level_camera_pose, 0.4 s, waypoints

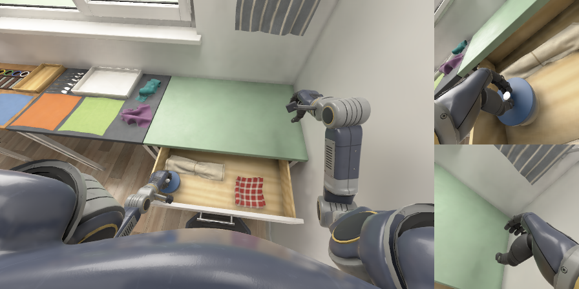R 300 427 396, 3 97 26, 11 -26 96, 60, tips 15 9 124, 21 84 125, 4 84 125, -12 84 122, -27 87 109. L -261 765 214, 2 99 14, -12 14 -98, 16, tips 15 -31 124, 23 -60 125, 7 -63 125, -10 -43 56, -22 -42 51. Base. Head 7 60. Camera 1495, 0 87 50, 100 0 0
R575607349503597526511474596060t500500500i500500500m500500500r500500500l500500500 L435691303502599514488514402016t500500500i500500500m500500500r500500500l500500500 B500500500 E500500

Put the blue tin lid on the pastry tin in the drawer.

L435693303502599514488514402001t500487496i499505499m500509496
